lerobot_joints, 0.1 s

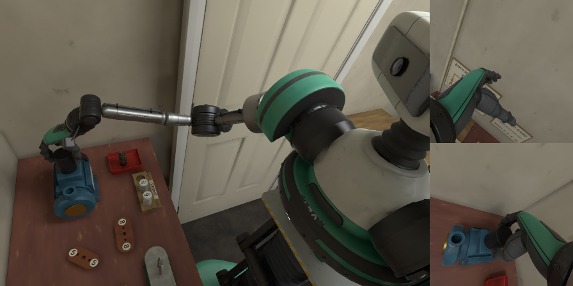R joints 26 41 -5 80 27 -70 21, 558 -472 1043, 0 0 -100, 92 -39 0, 56, tips 15 11 124, 24 82 125, 6 82 125, -10 40 64, -22 40 57. L joints 38 23 -8 134 16 -88 95, 504 163 1430, 70 -65 -30, -70 -71 -8, 96, tips 15 12 123, 21 -106 124, 4 -106 125, -13 -107 122, -28 -104 102. Torso joints 439. Base. Camera 419 119 1671, -39 -61 -69, -91 38 18
{"right_j1.pos": 26.0, "right_j2.pos": 40.7, "right_j3.pos": -5.2, "right_j4.pos": 79.9, "right_j5.pos": 27.2, "right_j6.pos": -70.1, "right_j7.pos": 20.6, "right_grip.pos": 58, "right_thumb_x.pos": 14.9, "right_thumb_y.pos": 11.3, "right_thumb_z.pos": 124.4, "right_index_x.pos": 24.2, "right_index_y.pos": 81.8, "right_index_z.pos": 125.5, "right_middle_x.pos": 6.5, "right_middle_y.pos": 81.9, "right_middle_z.pos": 125.0, "right_ring_x.pos": -9.7, "right_ring_y.pos": 40.2, "right_ring_z.pos": 64.3, "right_little_x.pos": -21.7, "right_little_y.pos": 39.8, "right_little_z.pos": 57.1, "left_j1.pos": 38.3, "left_j2.pos": 22.5, "left_j3.pos": -7.7, "left_j4.pos": 133.7, "left_j5.pos": 16.3, "left_j6.pos": -87.6, "left_j7.pos": 95.3, "left_grip.pos": 100, "left_thumb_x.pos": 15.0, "left_thumb_y.pos": 12.0, "left_thumb_z.pos": 123.1, "left_index_x.pos": 21.1, "left_index_y.pos": -105.6, "left_index_z.pos": 124.2, "left_middle_x.pos": 4.0, "left_middle_y.pos": -106.2, "left_middle_z.pos": 125.3, "left_ring_x.pos": -12.6, "left_ring_y.pos": -106.9, "left_ring_z.pos": 121.5, "left_little_x.pos": -28.1, "left_little_y.pos": -104.4, "left_little_z.pos": 102.2, "t1.pos": 438.7, "forward.pos": 0.0, "left.pos": 0.0, "turn_left.pos": 0.0}

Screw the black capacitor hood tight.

{"right_j1.pos": 28.9, "right_j2.pos": 44.3, "right_j3.pos": -5.2, "right_j4.pos": 71.6, "right_j5.pos": 50.7, "right_j6.pos": -66.1, "right_j7.pos": -14.4, "right_grip.pos": 58, "right_thumb_x.pos": 14.8, "right_thumb_y.pos": 11.5, "right_thumb_z.pos": 124.5, "right_index_x.pos": 24.2, "right_index_y.pos": 81.6, "right_index_z.pos": 125.5, "right_middle_x.pos": 6.5, "right_middle_y.pos": 82.1, "right_middle_z.pos": 125.0, "right_ring_x.pos": -9.8, "right_ring_y.pos": 40.3, "right_ring_z.pos": 66.0, "right_little_x.pos": -21.4, "right_little_y.pos": 39.6, "right_little_z.pos": 58.0, "left_j1.pos": 38.4, "left_j2.pos": 22.5, "left_j3.pos": -7.8, "left_j4.pos": 133.6, "left_j5.pos": 16.2, "left_j6.pos": -87.6, "left_j7.pos": 95.3, "left_grip.pos": 100, "left_thumb_x.pos": 15.0, "left_thumb_y.pos": 11.9, "left_thumb_z.pos": 123.1, "left_index_x.pos": 21.1, "left_index_y.pos": -105.6, "left_index_z.pos": 124.2, "left_middle_x.pos": 4.0, "left_middle_y.pos": -106.2, "left_middle_z.pos": 125.3, "left_ring_x.pos": -12.6, "left_ring_y.pos": -106.9, "left_ring_z.pos": 121.5, "left_little_x.pos": -28.1, "left_little_y.pos": -104.4, "left_little_z.pos": 102.2, "t1.pos": 438.7, "forward.pos": 0.1, "left.pos": -0.1, "turn_left.pos": 0.0}
